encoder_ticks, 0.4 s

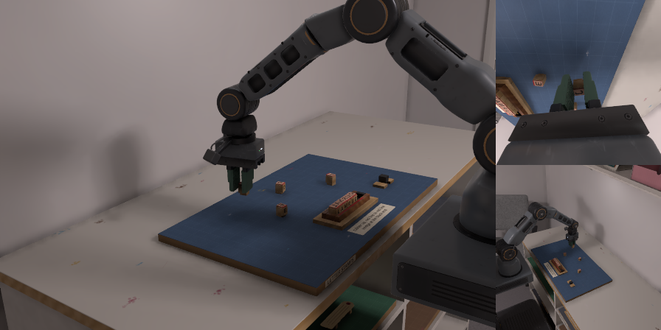R joints -8 44 85 0 51 -95, 582 74 86, 0 0 -100, 97 22 0, 19. Torso joints 493. Base. Camera -130 997 546, 57 -75 -33, -81 -59 -3
1956,2547,3015,2049,2629,968,19,493,0,0,2048

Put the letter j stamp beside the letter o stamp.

2002,2465,3157,2051,2569,1392,0,493,0,0,2048
